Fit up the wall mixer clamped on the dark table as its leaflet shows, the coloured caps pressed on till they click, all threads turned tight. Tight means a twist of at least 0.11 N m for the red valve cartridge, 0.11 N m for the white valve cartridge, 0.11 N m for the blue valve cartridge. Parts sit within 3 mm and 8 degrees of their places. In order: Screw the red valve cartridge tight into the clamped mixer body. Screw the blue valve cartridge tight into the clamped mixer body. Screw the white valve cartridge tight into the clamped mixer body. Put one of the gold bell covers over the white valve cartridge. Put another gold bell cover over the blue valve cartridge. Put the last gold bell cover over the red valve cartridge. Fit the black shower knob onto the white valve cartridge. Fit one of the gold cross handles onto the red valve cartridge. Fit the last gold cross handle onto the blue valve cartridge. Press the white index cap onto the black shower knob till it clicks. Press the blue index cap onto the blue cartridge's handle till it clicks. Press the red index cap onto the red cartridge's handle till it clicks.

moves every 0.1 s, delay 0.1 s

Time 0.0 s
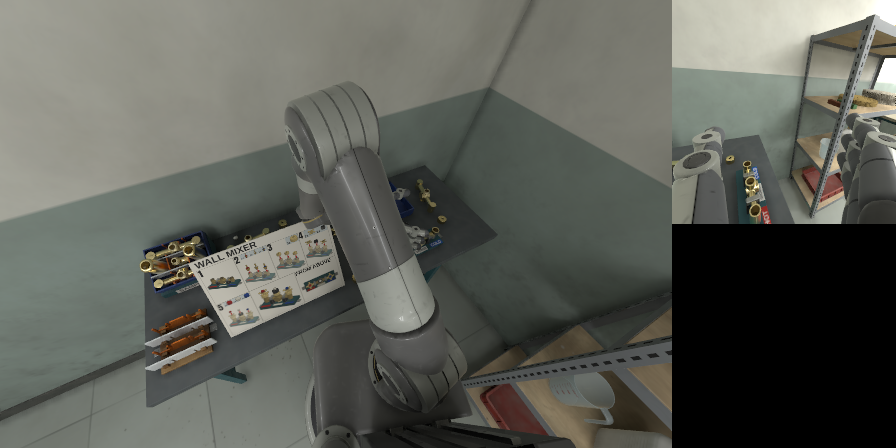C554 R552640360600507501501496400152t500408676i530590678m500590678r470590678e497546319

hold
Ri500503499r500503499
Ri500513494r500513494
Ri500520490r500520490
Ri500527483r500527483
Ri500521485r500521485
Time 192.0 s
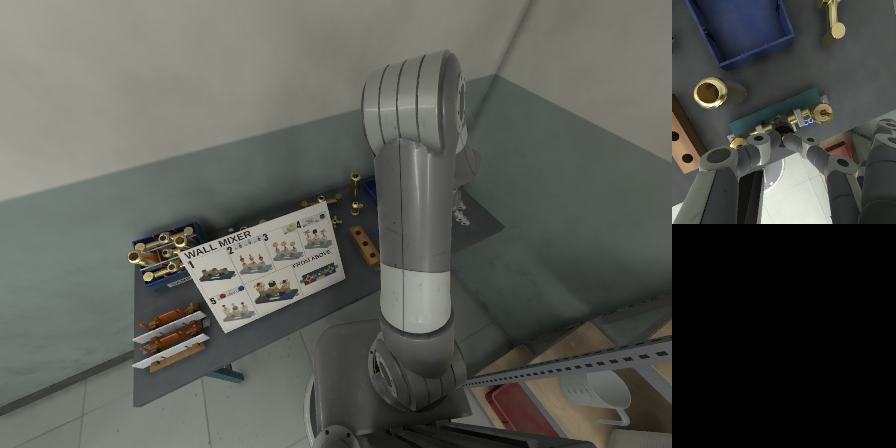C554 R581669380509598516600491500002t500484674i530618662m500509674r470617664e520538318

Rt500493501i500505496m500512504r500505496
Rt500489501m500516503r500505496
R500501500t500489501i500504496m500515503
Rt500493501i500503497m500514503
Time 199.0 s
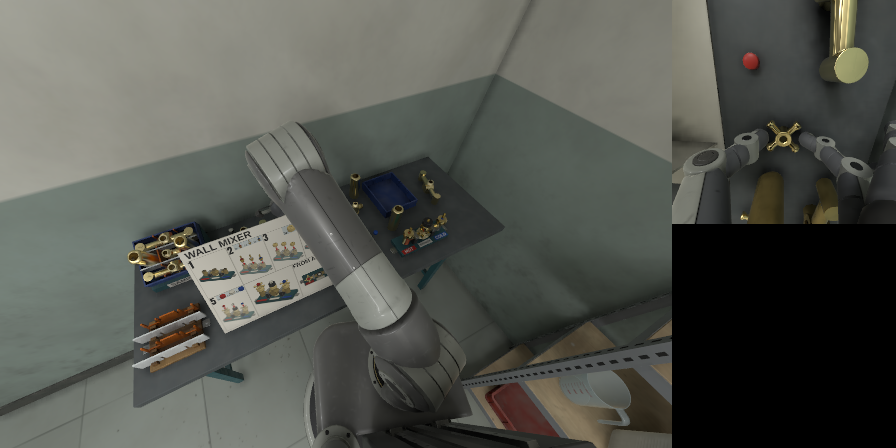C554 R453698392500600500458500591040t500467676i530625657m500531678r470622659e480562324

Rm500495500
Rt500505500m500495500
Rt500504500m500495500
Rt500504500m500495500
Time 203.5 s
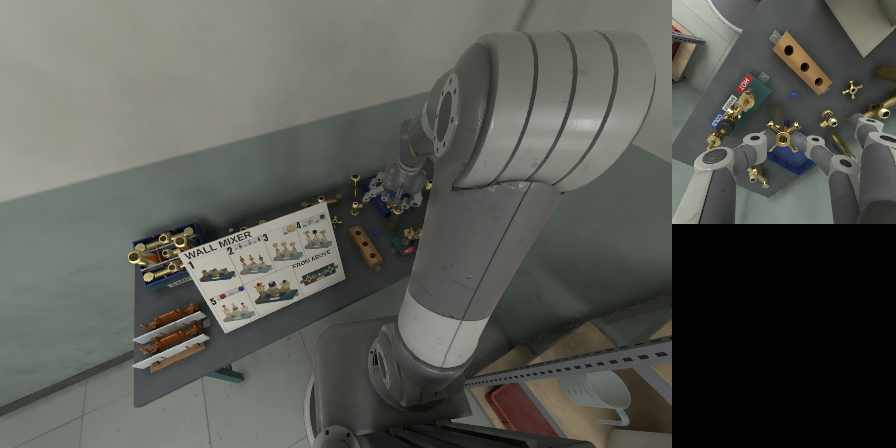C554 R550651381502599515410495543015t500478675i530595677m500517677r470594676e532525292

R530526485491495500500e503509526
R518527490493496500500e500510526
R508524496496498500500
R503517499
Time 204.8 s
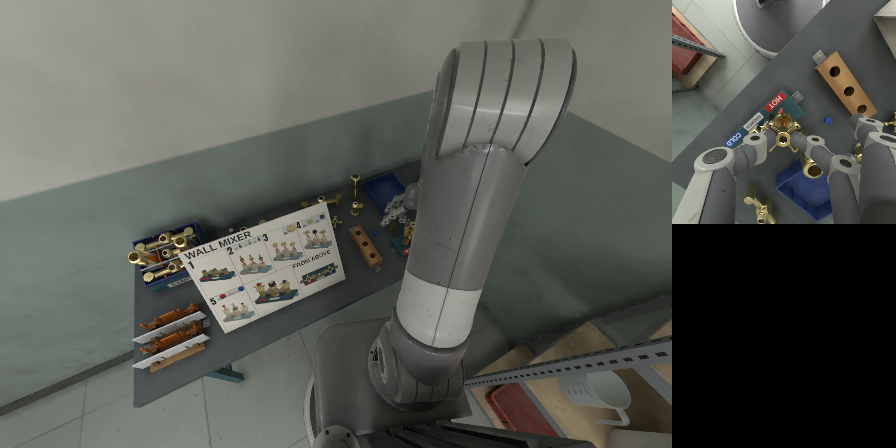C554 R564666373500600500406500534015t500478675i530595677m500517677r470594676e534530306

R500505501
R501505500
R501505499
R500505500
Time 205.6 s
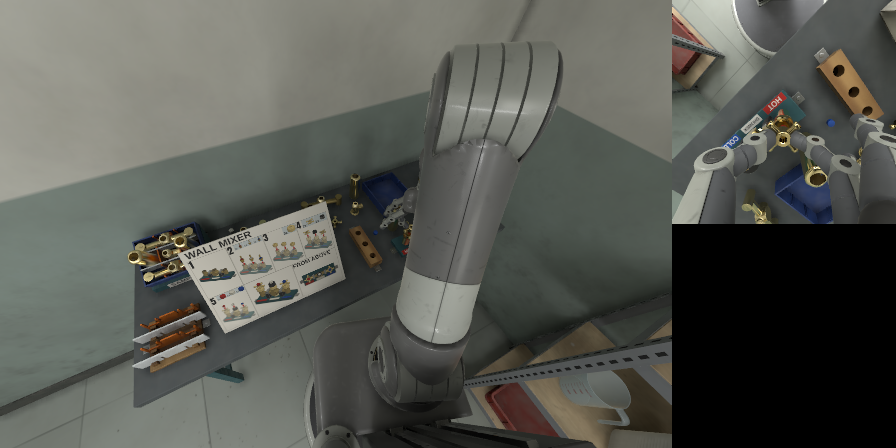C554 R564671373500600500406500534015t500478675i530595677m500517677r470594676e535532309

R500505500
R500505500
R500505500
R500505500
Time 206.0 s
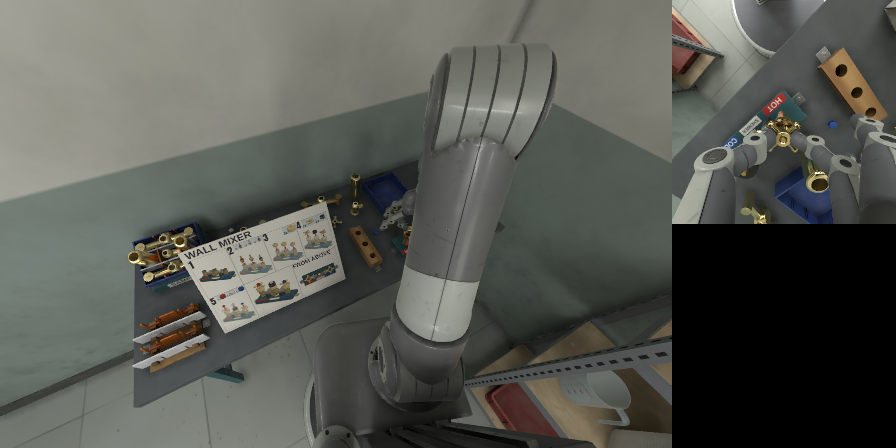C554 R564673373500600500406500535015t500478675i530595677m500517677r470594676e535533311

R500505500
R500505500
R500504500
hold
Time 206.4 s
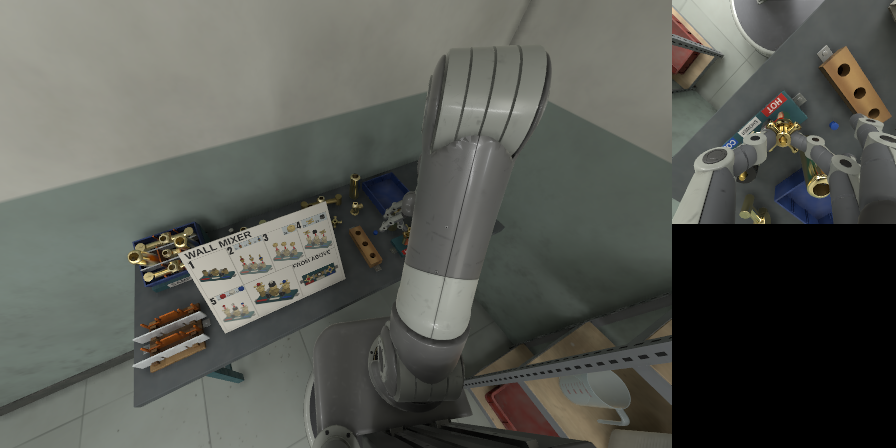C554 R564675373500600500406500534015t500478675i530595677m500517677r470594676e535533312

Rt500513495m500482493
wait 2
R499502500t500506498m500491497
R499501500t500499500m500499500
Rt500498500m500501500
Rt500498500m500502500
Rt500497500m500503500
Rt500497500m500503500
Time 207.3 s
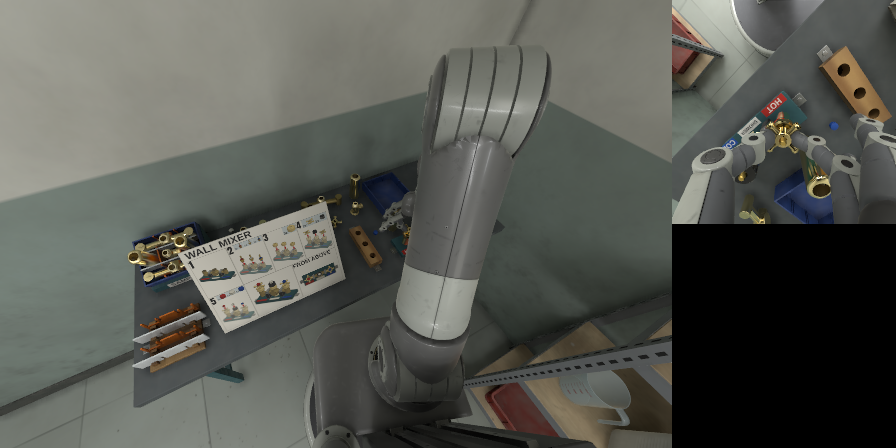C554 R564675373500600500406500534020t500476675i530595677m500519678r470594676e535534312

Ri500502499m500503500r500502499
R500498500t500497500i500516491m500506500r500515492
R500493500t500494500i500519489m500508500r500520489
R499486500i500519488r500517490
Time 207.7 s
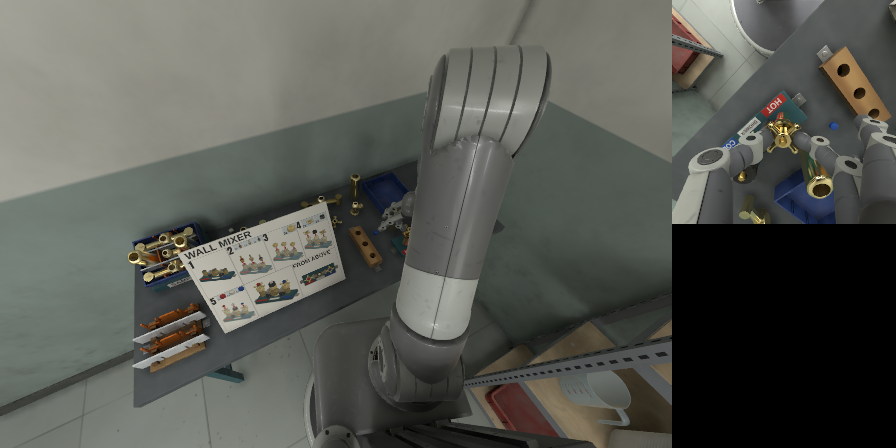C554 R564675373500600500406500534029t500473675i530603672m500525678r470602672e535533312

R493477502502496500500t500496501i500515489r500514490
R485473505504491500500i500511491r500512491
R476482509507487499500i500507494m500501500r500509493
R468496512508485499500r500505496
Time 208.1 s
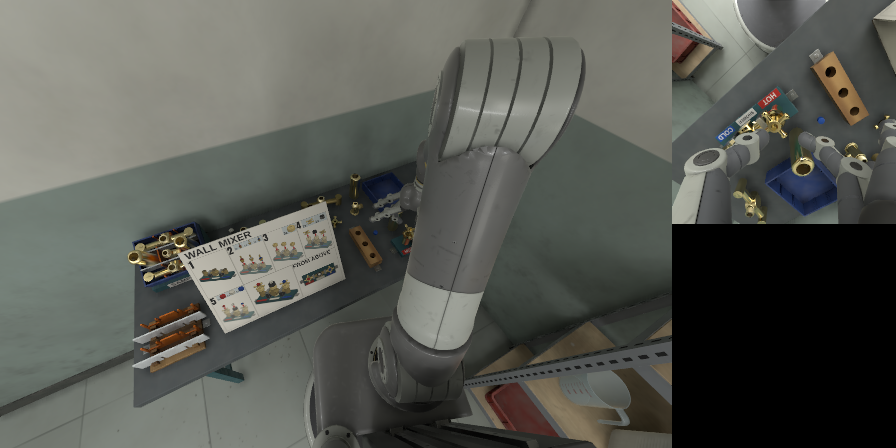C554 R560665375500600505403499526038t500468676i530622659m500530678r470621660e534530305

R466505513508484499500
R467509513508483499500i500501499
R469510512507483499500
R470511512506482498500
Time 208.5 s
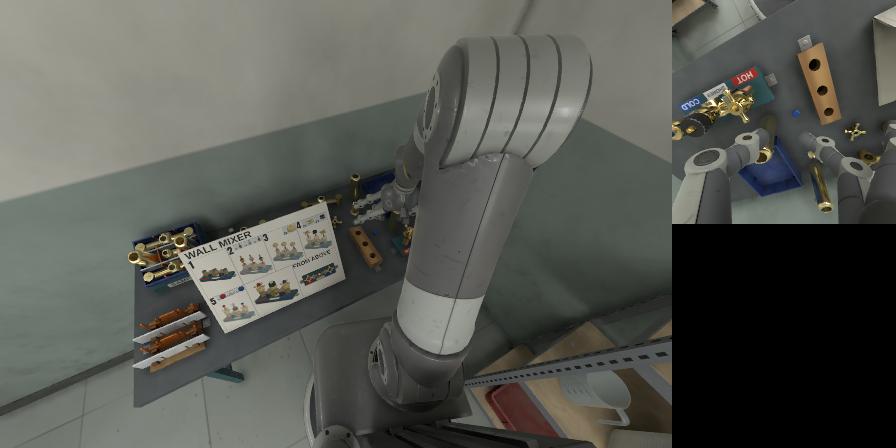C554 R545668381500599517400500500039t500468676i530624657m500530678r470624657e532528301

R470512512505482498500
R470512511503482499500
R470511512502482499500
R470511513501482499500
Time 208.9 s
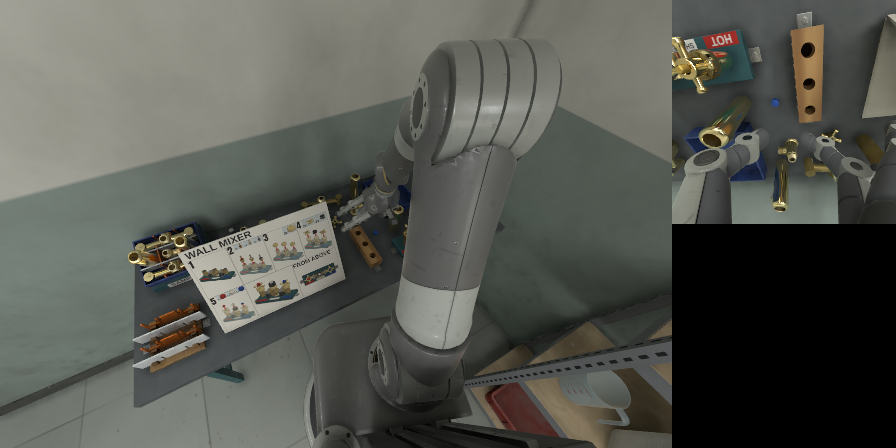C554 R532673386497597522404503473039t500468676i530624657m500530678r470624657e530530306

R470511513499482500500
R470512513498482500500e494512520
R469512514498482500500e493513522
R467512514497482500500
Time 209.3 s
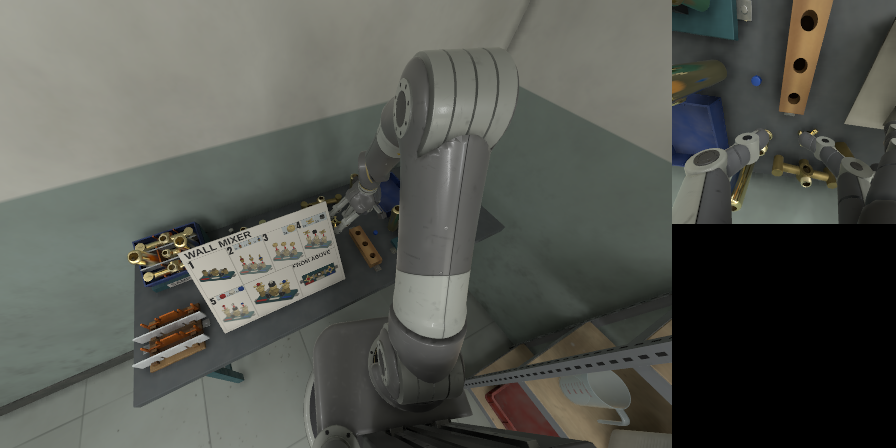C554 R518678392492598519415503447039t500468676i530624657m500530678r470624657e528534314

R468513514496483501500
R468513514496484501500
R472512512497487501500
R478510509498491501500
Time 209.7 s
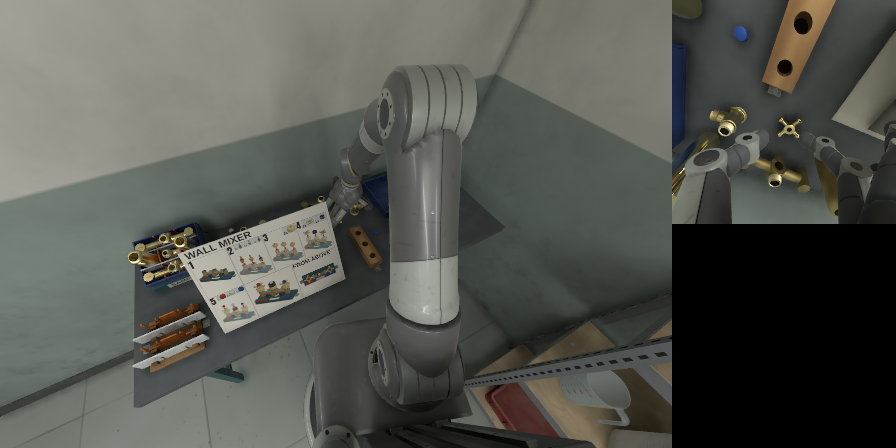C554 R504684398488599510431499427039t500468676i530624657m500530678r470624657e526542324

R487508506499495501500
R494507503500497501500
R498505500
R500503500
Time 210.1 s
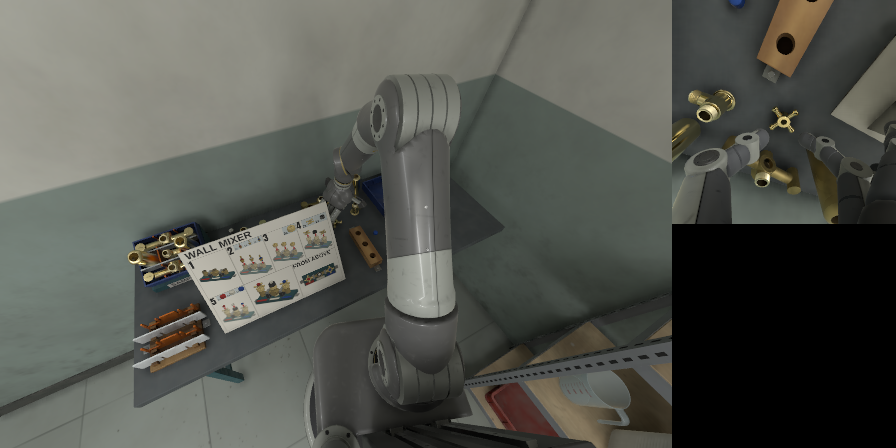C554 R498687401486599507437497422039t500468676i530624657m500530678r470624657e525547330

hold
hold
hold
R500503499
R500508499
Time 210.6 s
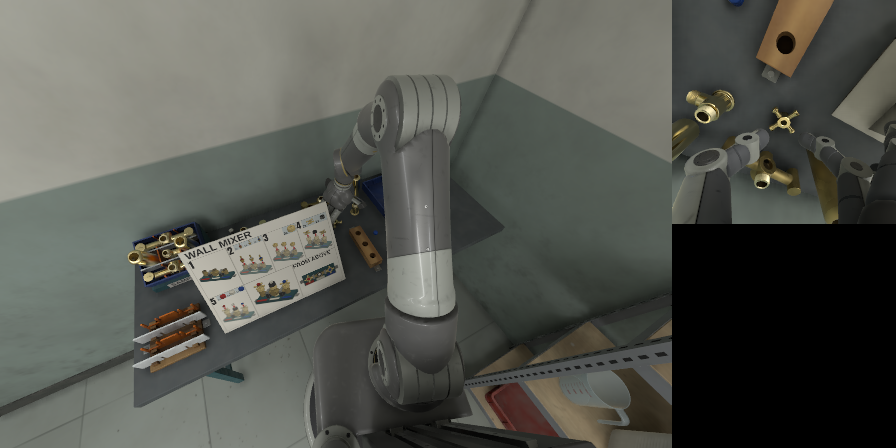C554 R498688401486599508437497422039t500468676i530624657m500530678r470624657e525547331

R501516500500501500500
R501521500
R501519500
R500513500
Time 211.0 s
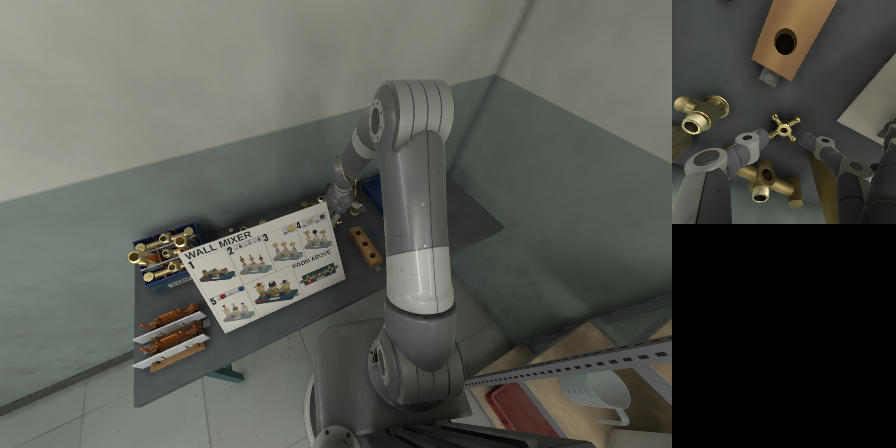C554 R499694401486599508437497423039t500468676i530624657m500530678r470624657e525550334

R500507499
R500503500
hold
hold
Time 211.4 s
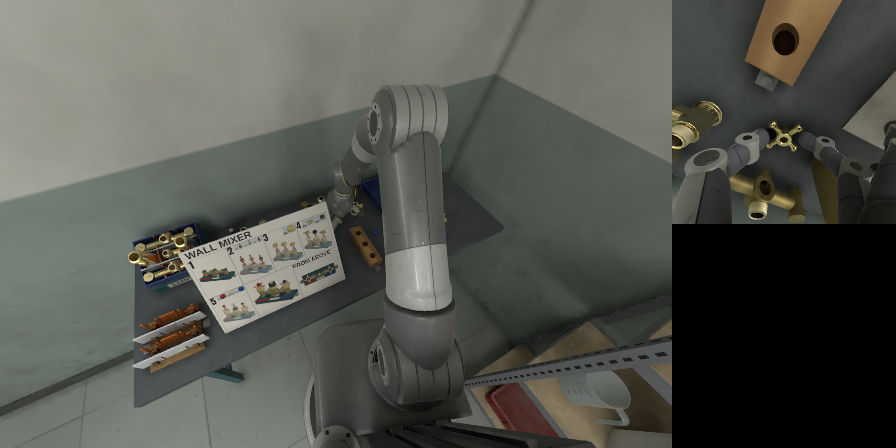C554 R499698401486599508437497423039t500468676i530624657m500530678r470624657e525553336

hold
Rt500505500m500496501
hold
Rt500505500m500495500
Rt500505500m500494500
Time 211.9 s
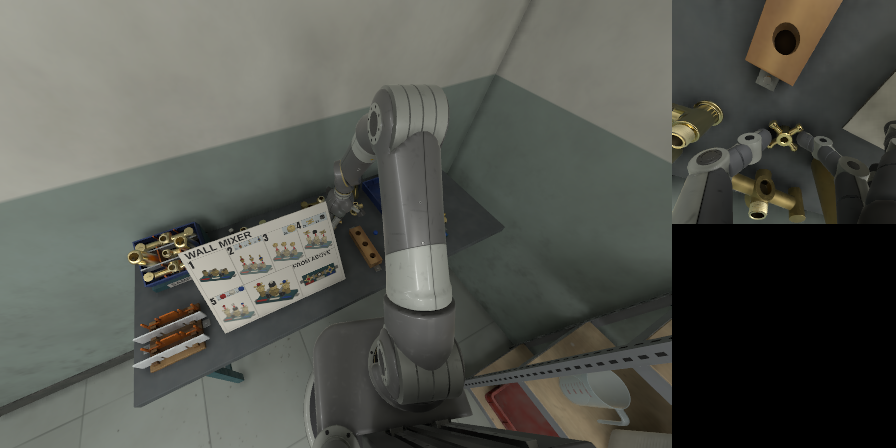C554 R499698401486599508437497423032t500471676i530624657m500527679r470624657e525553336

Rt500505500m500494500
Rt500505500m500494500
Rt500505500m500494500
Rt500505500m500494500
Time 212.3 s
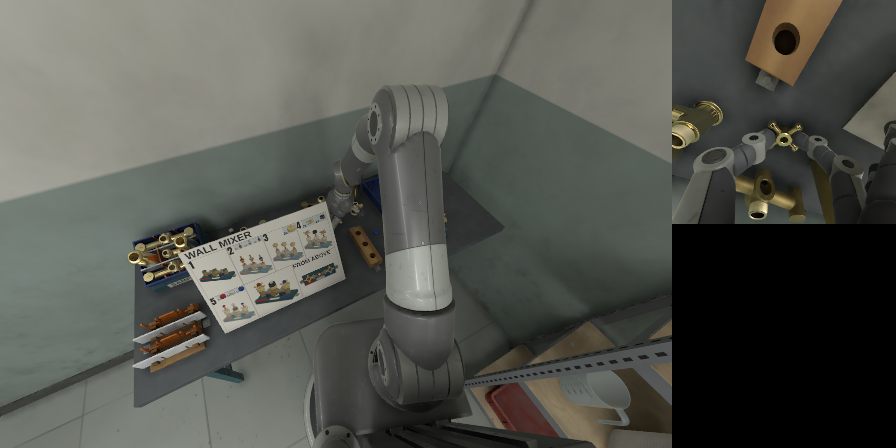C554 R499698401486599508437497423020t500477676i530624657m500521679r470624657e525553336

Rt500502499m500496498
Rt500507497i500496503m500489495r500496503
Rt500512495i500493506m500482492r500493506
Rt500513495i500492506m500480492r500492506
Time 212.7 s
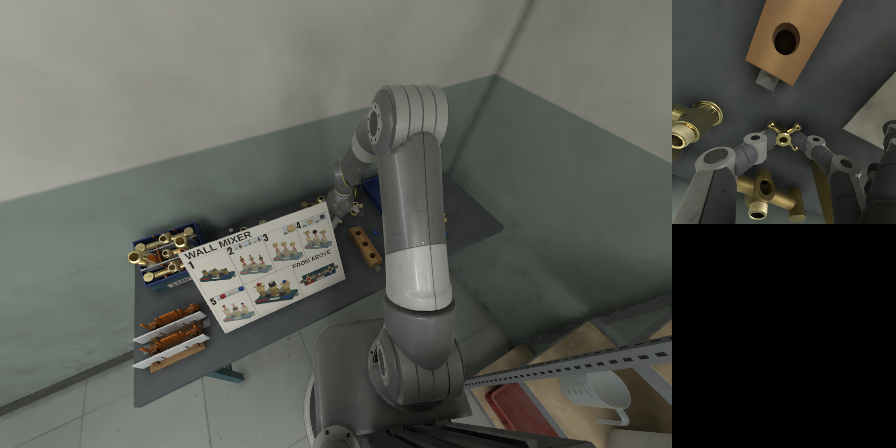C554 R499698401486599508437497423017t500478676i530622659m500518678r470622659e525553336

Rt500513495i500492506m500480492r500492506
Ri500492506r500492506
Ri500492505r500492505
Ri500492505r500492505
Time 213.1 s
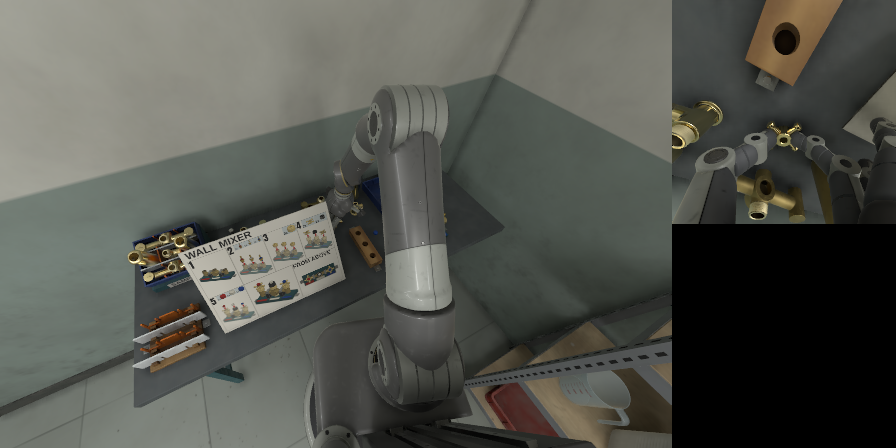C554 R499698401486599508437497423015t500479675i530612666m500518678r470612667e525553336

Ri500492505r500492505
R500497500i500493504r500492505
R500491500i500493504r500492505
R504482498500501500500i500493504r500493503
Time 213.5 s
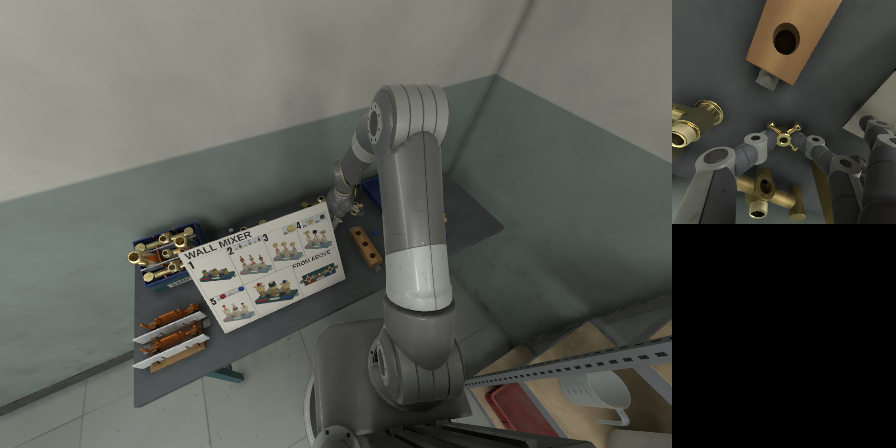C554 R499697401486599508437497423015t500479675i530603672m500518678r470602673e525552336

R512472495500502500500e502482482
R523467494500505499500i500495503r500497501e505479477
R532466494499510499500e509479476
R541469495499513499500
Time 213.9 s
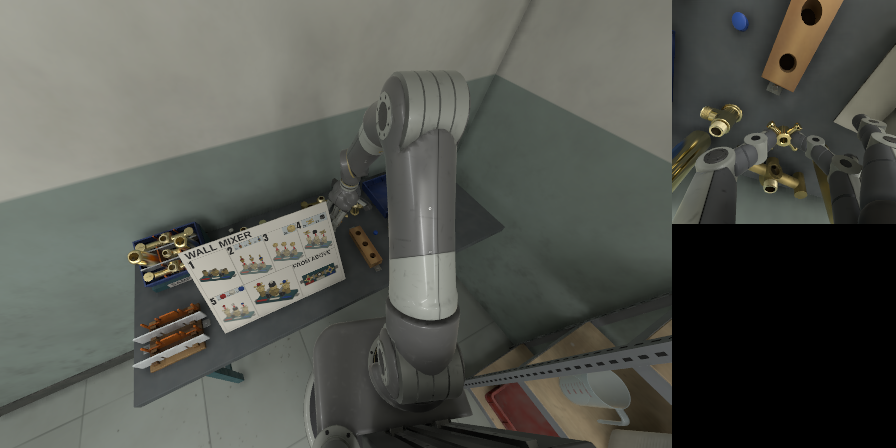C554 R506685399488599509432498427015t500479675i530596676m500518678r470596675e527545328

R544472495499515499500
R546475495499517499500
R545476496500517499500
R546477495500517498500
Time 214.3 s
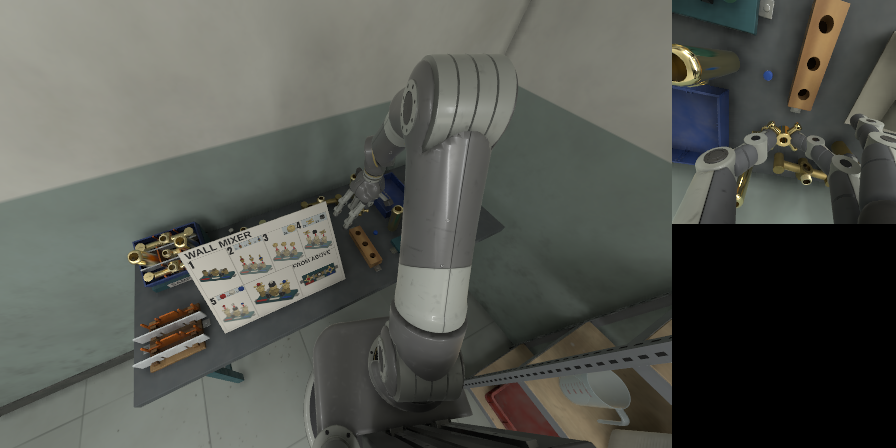C554 R526673396491599511416498445015t500479675i530595676m500518678r470596676e532537318

R548479495499517498500
R548481495499517499500
R549484495500518500500
R550487495501518500500
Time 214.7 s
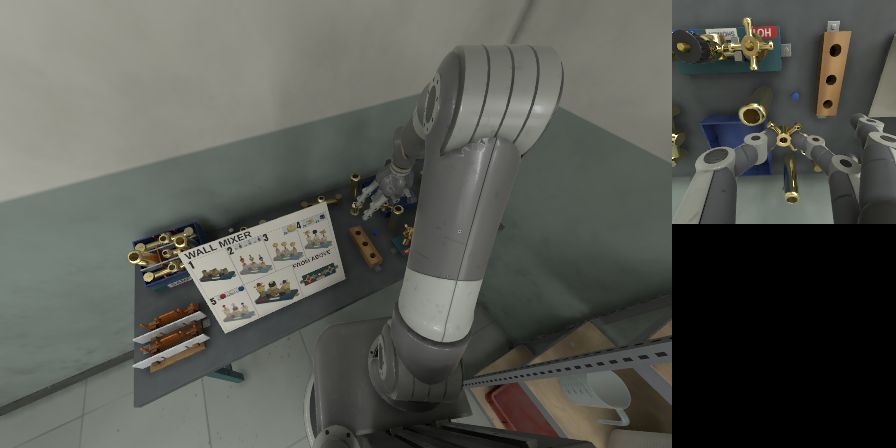C554 R547664394495599513405499469015t500479675i530595676m500518678r470596676e536533311

R551489494500518500500
R551491494500518500500
R551492495501517500500e507501499
R550493494501517500500
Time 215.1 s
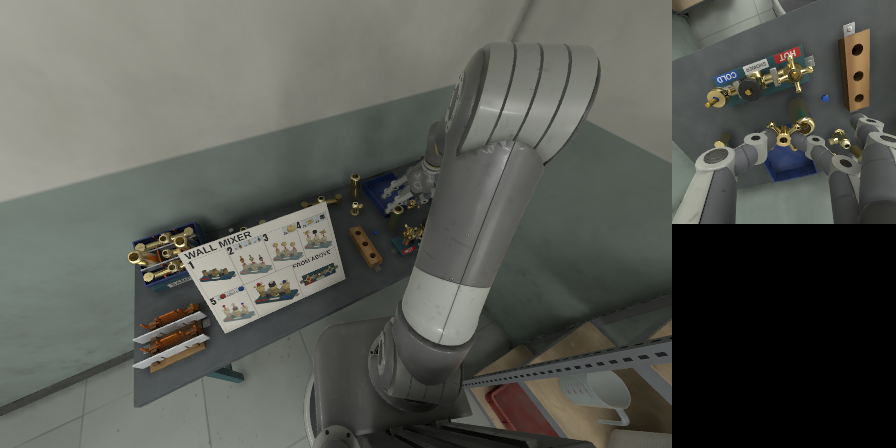C554 R569659391498599514400499497015t500479675i530595676m500518678r470596676e541532308

R550495494501518500500
R548500495501518500500
R544507495501516500500
R532513496500513500500
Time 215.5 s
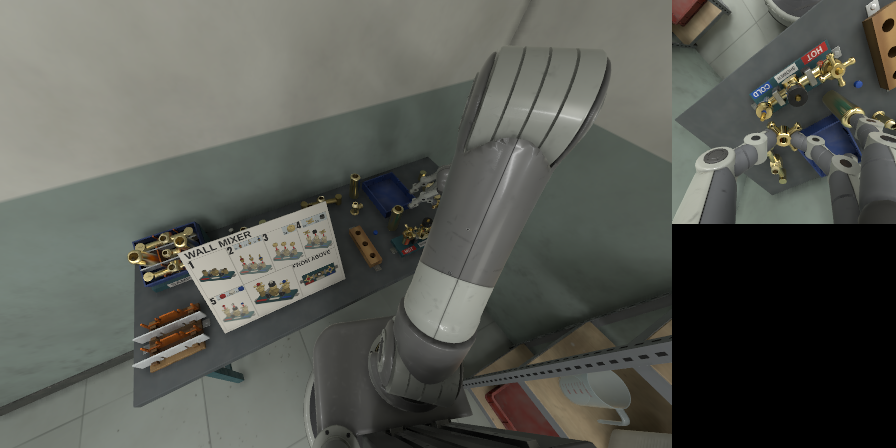C554 R591658388501599516403498523015t500479675i530595676m500518678r470596676e545533309

R518517498500508500500
R507516499500504500500
R501511500500502500500
R499506500
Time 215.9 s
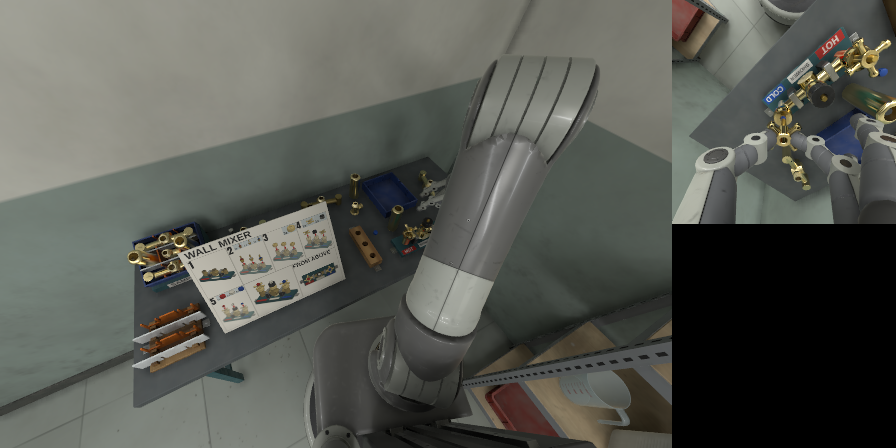C554 R598665387503599515406497534015t500479675i530595676m500518678r470596676e549536314

hold
R500500499
R500500500
R500500500
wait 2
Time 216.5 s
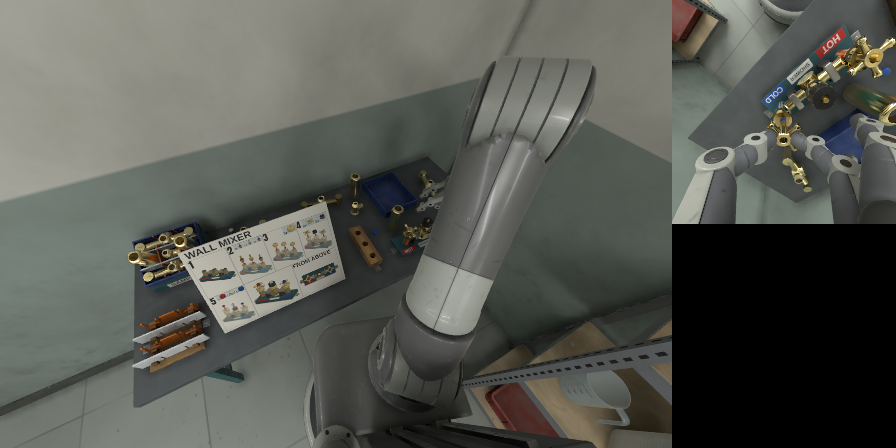C554 R598666387503599516406497535015t500479675i530595676m500518678r470596676e549537315

R500501500
R500503500
R500504500
R500505500
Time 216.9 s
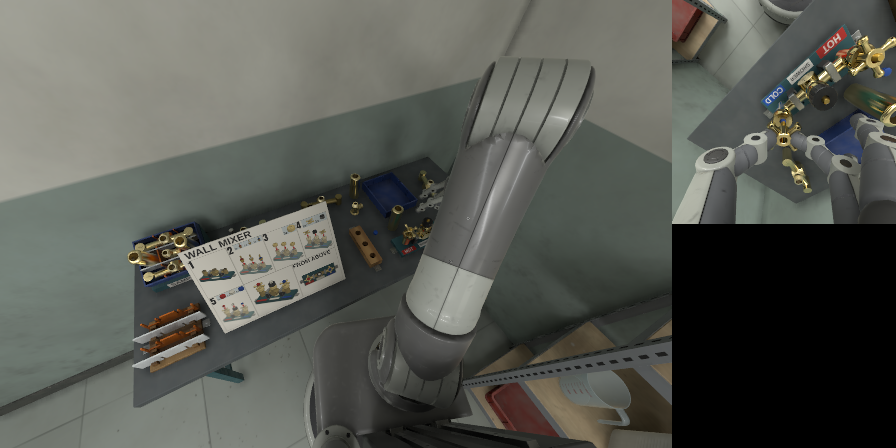C554 R598667387503599516406497535015t500479675i530595676m500518678r470596676e550537315

R500505500
R500505500
R500506500
R500505500
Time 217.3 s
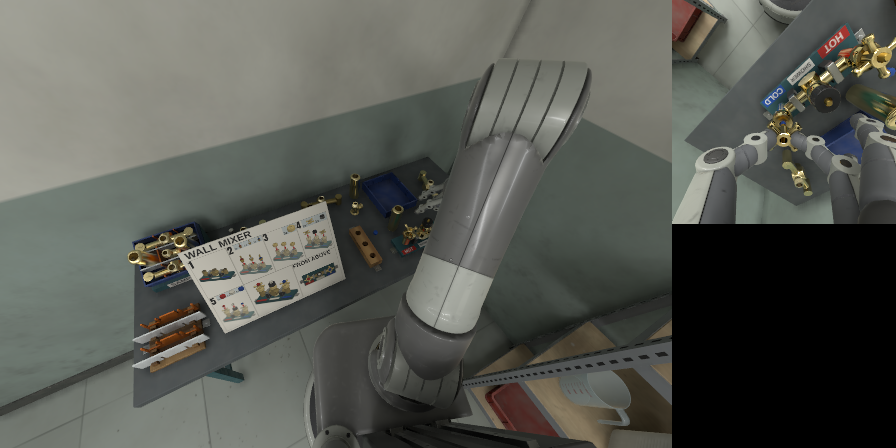C554 R598669388503599516406497534015t500479675i530595676m500518678r470596676e550538316

R500505500
R500505499
R500505499
R500505499
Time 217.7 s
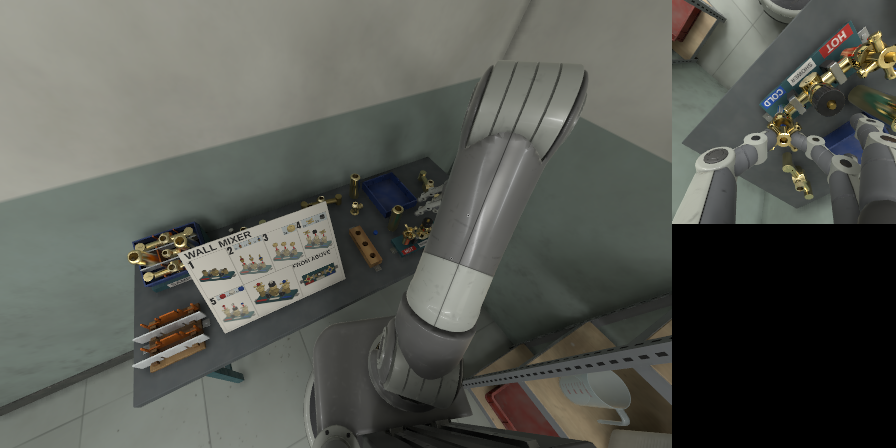C554 R598672388503599516406497535015t500479675i530595676m500518678r470596676e551539317

R500505499
R499506499
R500506499
R500505499
